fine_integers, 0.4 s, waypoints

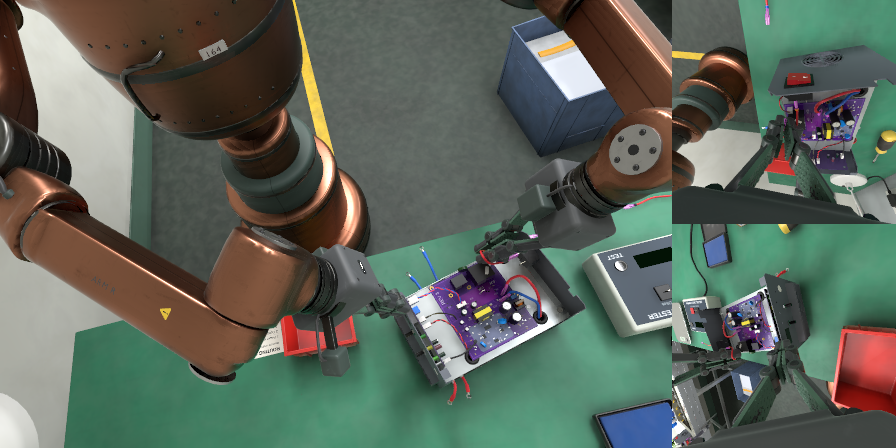R 631 234 141, 2 47 -88, 21 -86 -46, 0. L 579 395 118, -8 -44 -90, 98 -19 0, 3. Camera 771 214 713, -46 -6 -89, 20 96 -17
63073,23394,14147,-26402,-2763,-921,0,57905,39464,11838,21673,17794,-5046,344

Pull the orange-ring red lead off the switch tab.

63027,24476,12120,-26414,-2740,-1071,17,58515,37444,12205,21619,17765,-5115,2
